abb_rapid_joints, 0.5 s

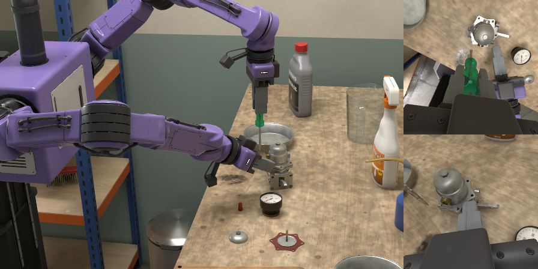R joints 108 19 56 97 24 27 -99, 606 65 77, 62 56 -55, 67 -74 0, 0. L joints 135 12 39 71 -6 -93 81, 579 126 211, -1 0 -100, 36 -93 0, 23. Torso joints 763. Camera 789 -1416 878, -21 88 -43, 98 21 -4
T_ROB_R: MoveAbsJ [107.6,18.9,55.5,97.0,24.4,27.0,-98.9], vmax, fine, tool0;
T_ROB_R: g_MoveTo 0.0;
T_ROB_L: MoveAbsJ [135.1,11.8,38.9,71.2,-6.4,-93.3,80.5], vmax, fine, tool0;
T_ROB_L: g_MoveTo 22.5;
Set_torso [763.1];

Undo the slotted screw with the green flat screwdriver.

T_ROB_R: g_MoveTo 0.1;
T_ROB_L: MoveAbsJ [133.2,11.2,38.7,69.2,-7.1,-92.7,78.9], vmax, fine, tool0;
T_ROB_L: g_MoveTo 0.0;
